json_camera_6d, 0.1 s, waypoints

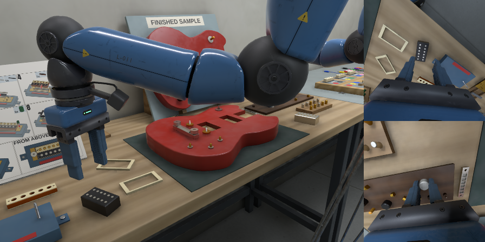R 364 -74 1052, 4 94 34, -81 23 -53, 24. L -176 82 486, 5 94 35, -50 32 -80, 48. Base. Camera 340, -5 -94 -35
{"right": {"position": [0.364, -0.074, 1.052], "rotation": [0.579, 0.257, -0.774, -0.814, 0.233, -0.532], "gripper": 0.024}, "left": {"position": [-0.176, 0.082, 0.486], "rotation": [0.862, 0.135, -0.488, -0.504, 0.324, -0.801], "gripper": 0.048}, "base": [0.000, 0.000, 0.000]}

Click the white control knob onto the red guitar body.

{"right": {"position": [0.363, -0.079, 1.050], "rotation": [0.589, 0.254, -0.767, -0.807, 0.240, -0.540], "gripper": 0.015}, "left": {"position": [-0.177, 0.082, 0.486], "rotation": [0.862, 0.135, -0.488, -0.504, 0.324, -0.801], "gripper": 0.048}, "base": [0.000, 0.000, 0.000]}
